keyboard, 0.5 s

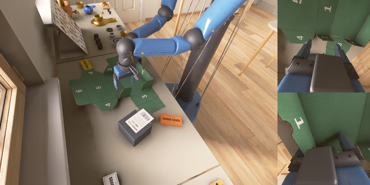R -9 695 777, 4 100 -5, -87 1 -50, 93. L -43 583 549, -4 100 6, 86 1 50, 80. Base. Camera 710, 4 76 64, 100 -5 0

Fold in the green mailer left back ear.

L> d2 f55 w2 e1
